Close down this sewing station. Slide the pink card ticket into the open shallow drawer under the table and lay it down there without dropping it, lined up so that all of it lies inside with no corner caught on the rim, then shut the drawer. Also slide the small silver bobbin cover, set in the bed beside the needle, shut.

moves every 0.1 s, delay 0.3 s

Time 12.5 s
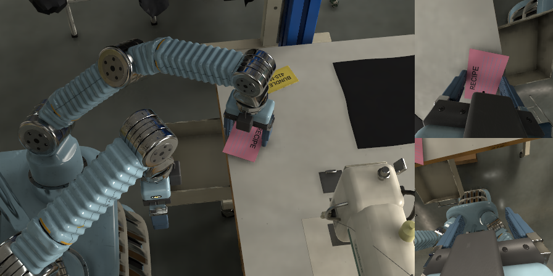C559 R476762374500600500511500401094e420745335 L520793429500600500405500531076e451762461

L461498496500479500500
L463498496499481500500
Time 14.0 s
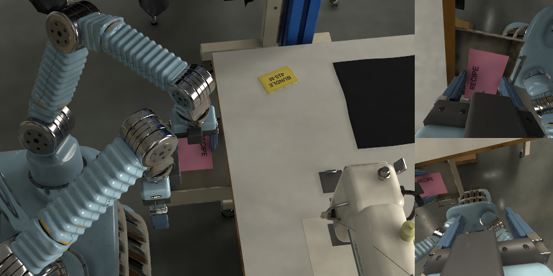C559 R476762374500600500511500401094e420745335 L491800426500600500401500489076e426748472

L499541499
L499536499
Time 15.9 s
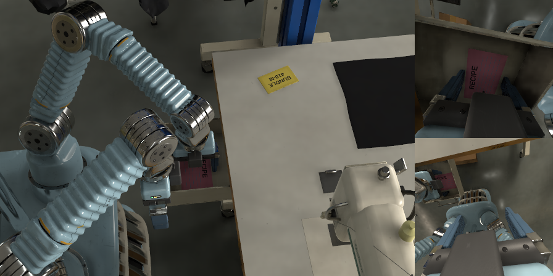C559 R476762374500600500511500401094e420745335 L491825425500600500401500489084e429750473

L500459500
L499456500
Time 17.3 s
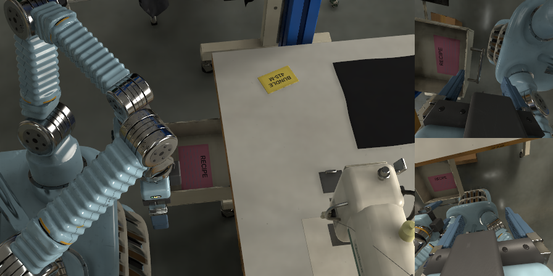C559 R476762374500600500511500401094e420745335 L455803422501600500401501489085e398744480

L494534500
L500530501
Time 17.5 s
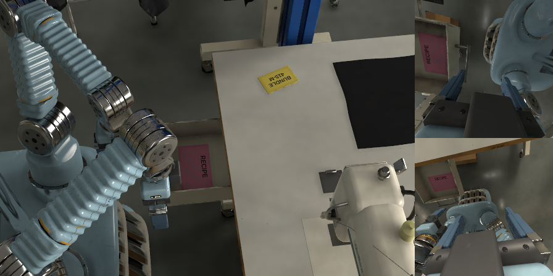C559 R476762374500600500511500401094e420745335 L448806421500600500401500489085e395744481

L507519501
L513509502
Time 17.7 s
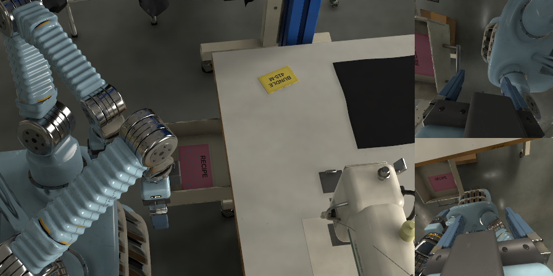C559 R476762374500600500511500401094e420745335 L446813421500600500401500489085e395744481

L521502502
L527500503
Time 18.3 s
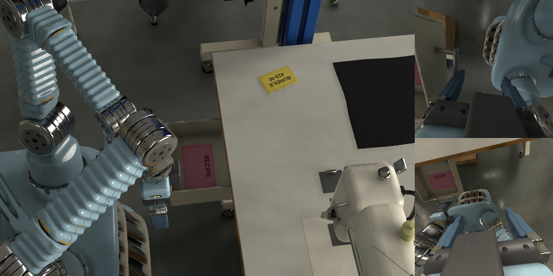C559 R476762374500600500511500401094e420745335 L455820422500600500401500489084e404744479

L549499505
L547499505
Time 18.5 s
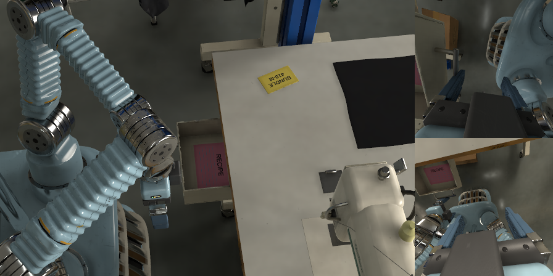C559 R476762374500600500511500401094e420745335 L465820423499600500401499489084e411745478

L538499504
L528499504
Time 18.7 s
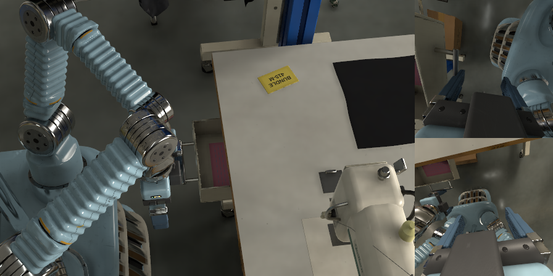C559 R476762374500600500511500401094e420745335 L474820425499600500401499489084e418746476

L518499502
L511499502
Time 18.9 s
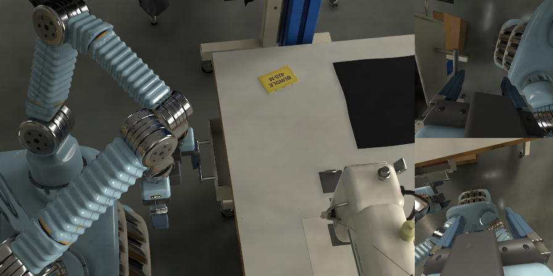C559 R476762374500600500511500401094e420745335 L483820425499600500401499489084e424748475

L506498501
L503498501
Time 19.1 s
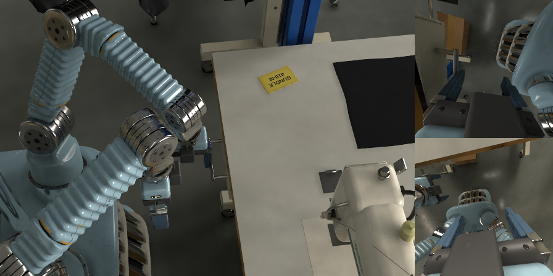C559 R476762374500600500511500401094e420745335 L488820426499600500401499489084e426749474

L503498500
L502498500
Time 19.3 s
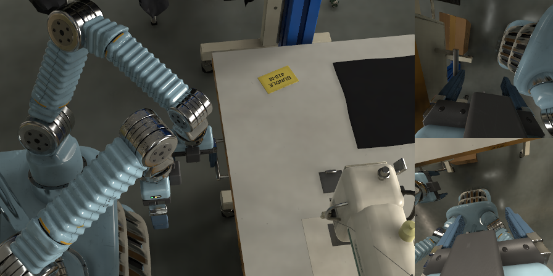C559 R476762374500600500511500401094e420745335 L490820426500600500401500489084e427749474

hold
hold
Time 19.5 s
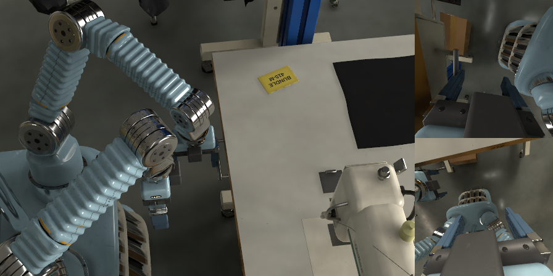C559 R476762374500600500511500401094e420745335 L491820426500600500401500489084e428749474

L501499500
L502499500
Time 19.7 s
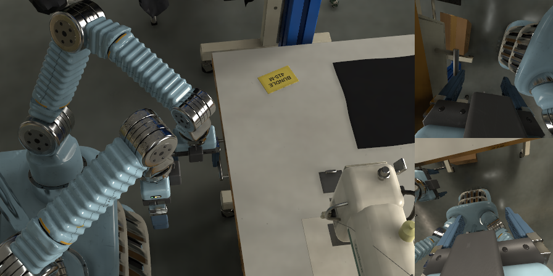C559 R476762374500600500511500401094e420745335 L491820426499600500401499489084e428749474

hold
L500499500500500500500
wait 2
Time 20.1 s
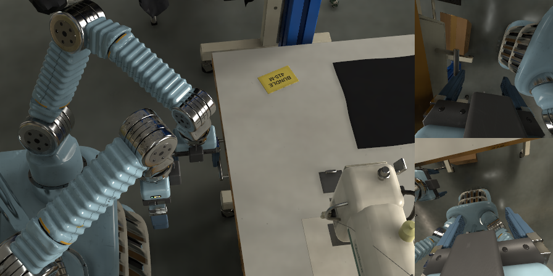C559 R476762374500600500511500401094e420745335 L491820426499600500401499489084e428749473

L500499500500500499500
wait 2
L500497500
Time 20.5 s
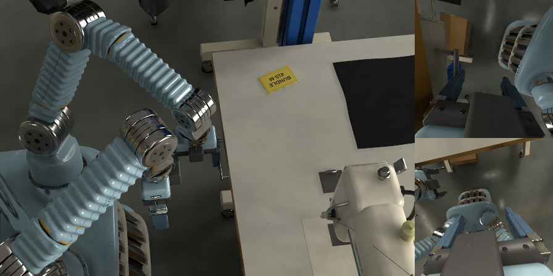C559 R476762374500600500511500401094e420745335 L491820426499600500401499489084e428749474

L498489500499500499500
L497478500499500498500
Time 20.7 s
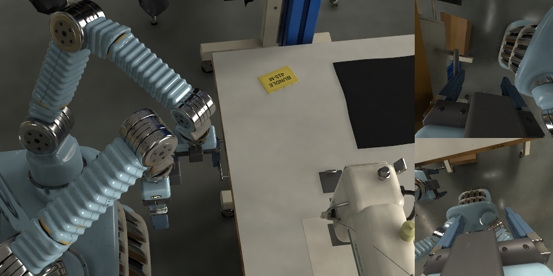C559 R476762374500600500511500401094e420745335 L491820426500600500401500489084e428749474

L499463499499501493500
L502454498500502488500
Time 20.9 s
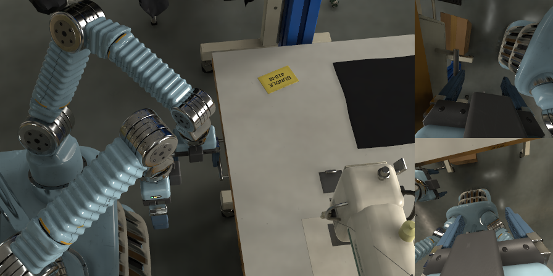C559 R476762374500600500511500401094e420745335 L491820426499600500401499489084e428749474

L504445497500503485500
L506440497499503484500
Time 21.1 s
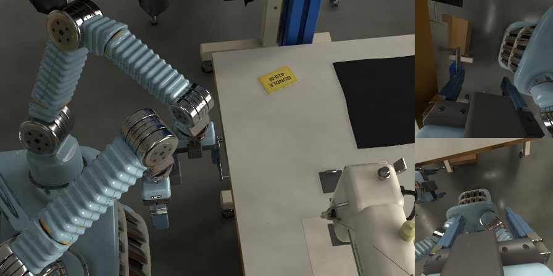C559 R476762374500600500511500401094e420745335 L491813426503600499401503489085e425748474

L511445497499503485500
L518453497499503485500
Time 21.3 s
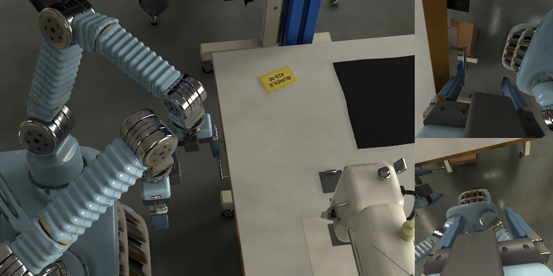C559 R476762374500600500511500401094e420745335 L492803426513599499401513491085e420747475

L529467495500503484500
L540477494500503482500
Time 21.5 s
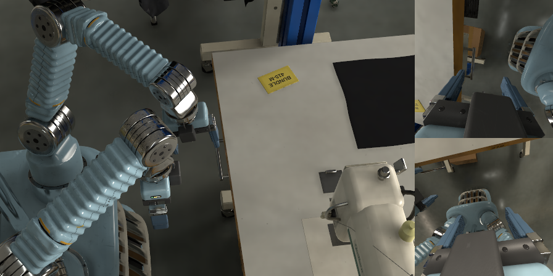C559 R476762374500600500511500401094e420745335 L494792425523597497403523493085e417746475

L549487493500503481500
L555492493500503482500
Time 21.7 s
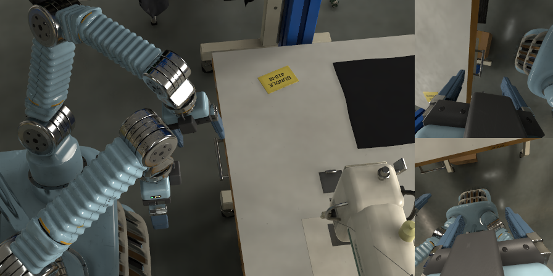C559 R476762374500600500511500401094e420745335 L499784424533594497406533495085e418746474

L558495493501503482500
L559495492501503482500
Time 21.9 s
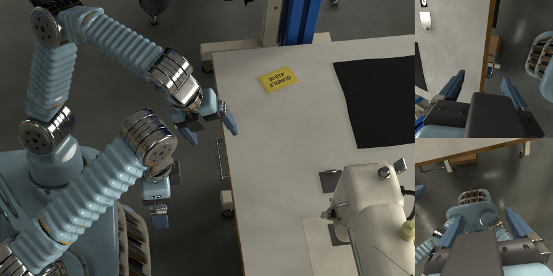C559 R476762374500600500511500401094e420745335 L508781423544590496410544497085e420746473

L558495492500503482500
L557496493500502482500
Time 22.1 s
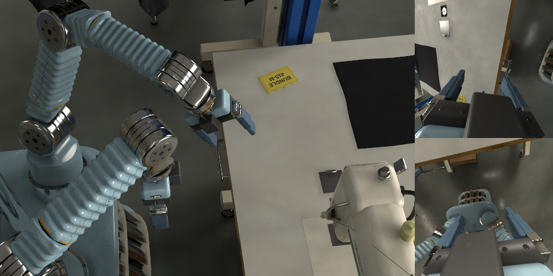C559 R476762374500600500511500401094e420745335 L519781422554584496416554499085e425747471

L557496493500502481500
L556496492500503481500
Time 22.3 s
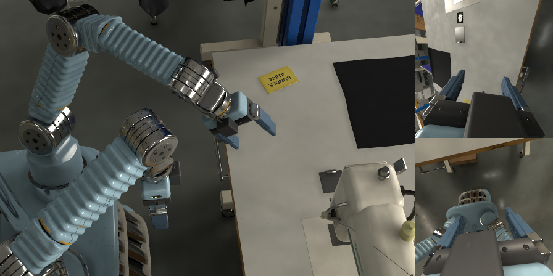C559 R476762374500600500511500401094e420745335 L531780420563577495423563501085e430749469

L555496493500503482500
L550497494500503484500
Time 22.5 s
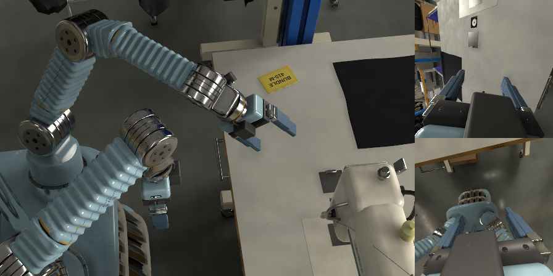C559 R476762374500600500511500401094e420745335 L542779419572569494431572502085e434751466

L539498495500502487500
L526499497500501491500
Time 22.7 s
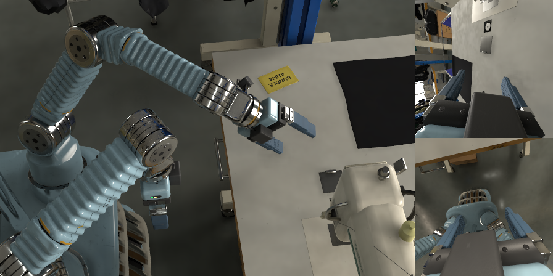C559 R476762374500600500511500401094e420745335 L553778417579561493439579503085e439754464

L513499498
L505499500500500497500
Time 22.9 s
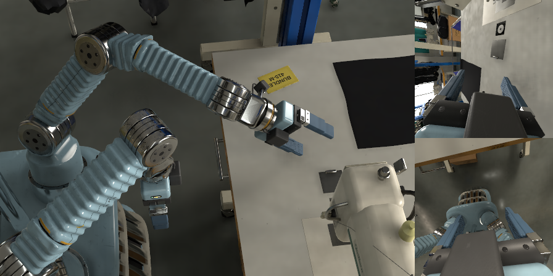C559 R476762374500600500511500401094e420745335 L561778416584553491447585504085e443756462

hold
hold
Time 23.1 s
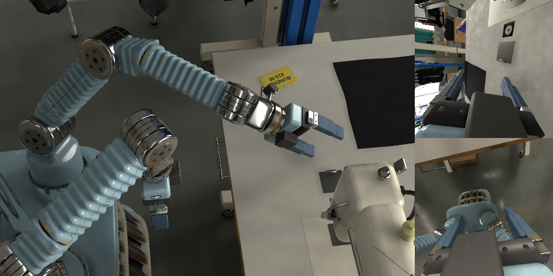C559 R476762374500600500511500401094e420745335 L565778416586550491450586504085e445757461

hold
hold
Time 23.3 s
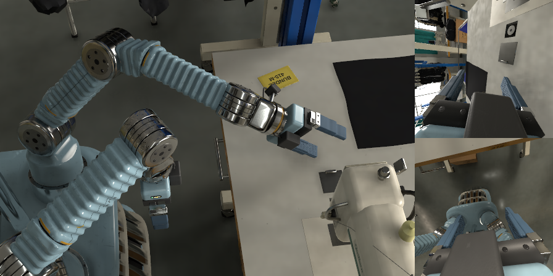C559 R476762374500600500511500401094e420745335 L565778416587549491451587504085e445757461

hold
L499499501
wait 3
L508503498500500501500
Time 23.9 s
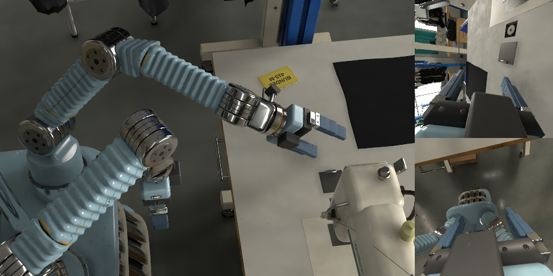C559 R476762374500600500511500401094e420745335 L565778416587549491451587504085e445757461

L517507495
L521510492501500501500
L517507489
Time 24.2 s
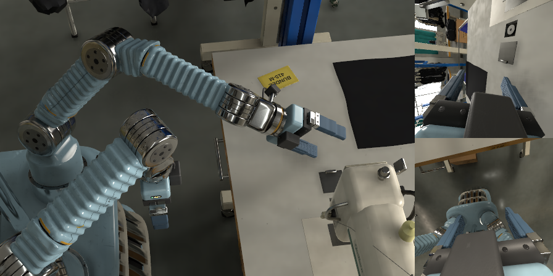C559 R476762374500600500511500401094e420745335 L566778416586549491451587504085e446758460

L511503483
L506500478
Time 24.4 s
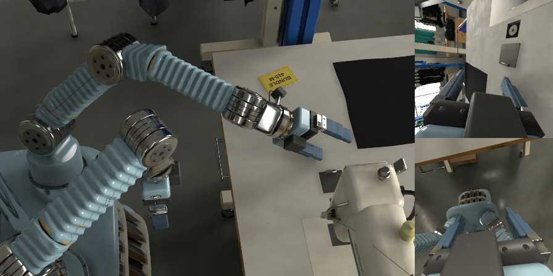C559 R476762374500600500511500401094e420745335 L570781414586551492450586505085e450761458

L502498475
L501498474
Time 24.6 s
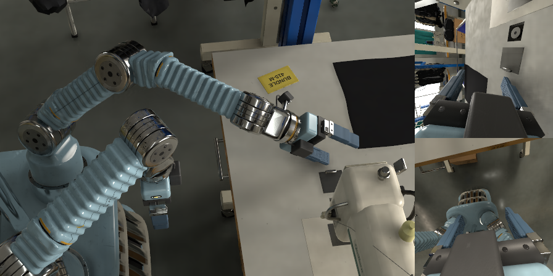C559 R476762374500600500511500401094e420745335 L573782412586551492450586505085e453764455

L502499477
L502499480
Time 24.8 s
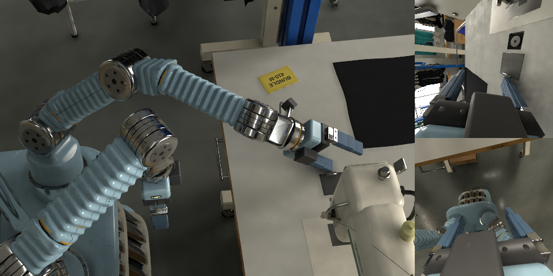C559 R476762374500600500511500401094e420745335 L574782407586551492450586505085e455766451

L501498487
L500498493
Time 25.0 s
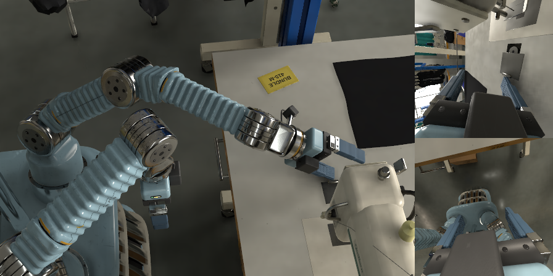C559 R476762374500600500511500401094e420745335 L574782402586551492450586505084e456768447

L499498497
L499498497
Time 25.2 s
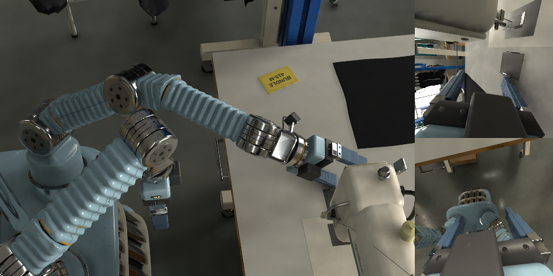C559 R476762374500600500511500401094e420745335 L575782399586551492450586505084e457769444

hold
hold
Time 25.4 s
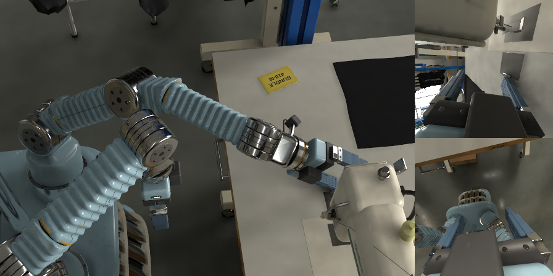C559 R476762374500600500511500401094e420745335 L575782398586550492450586505084e457770443

L497491503
L493484506
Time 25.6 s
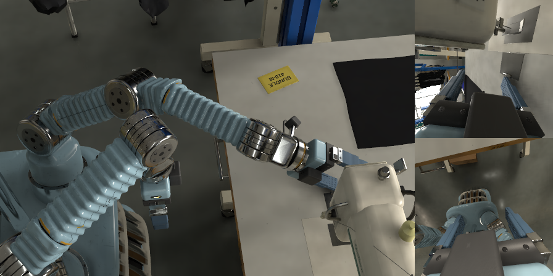C559 R476762374500600500511500401094e420745335 L575782398586550492450586505085e457770443

L485480511500500503500
L477482514500500507500
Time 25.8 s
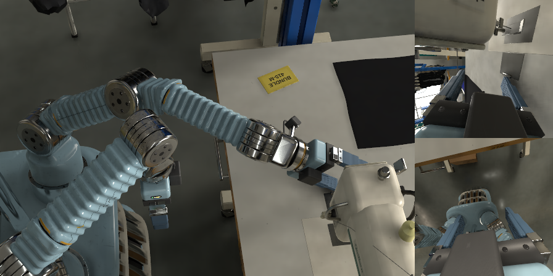C559 R476762374500600500511500401094e420745335 L575782398586550492450586506085e457770443

L468481517501500510500
L462479520501500511500
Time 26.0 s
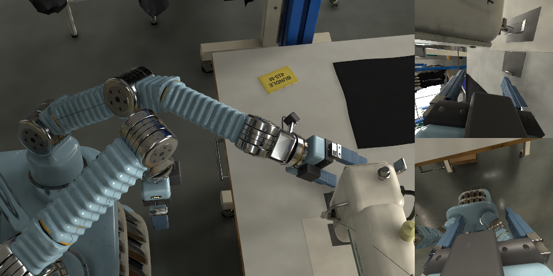C559 R476762374500600500511500401094e420745335 L572778399585551492449586505085e456768444

L461478520501500512500
L463480519501500511500
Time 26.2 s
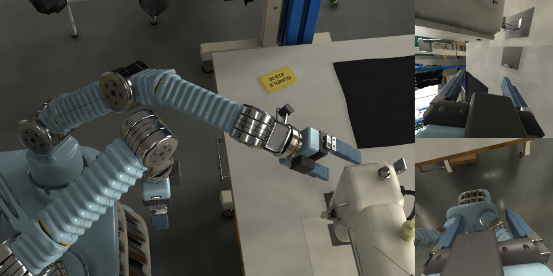C559 R476762374500600500511500401094e420745335 L567775402582557492444582506085e453765447

L471485515501500509500
L480489511501500506500
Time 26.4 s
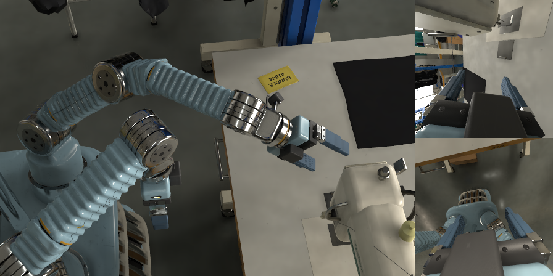C559 R476762374500600500511500401094e420745335 L559771406578563492438578506085e450761450

L490495506500500504500
hold
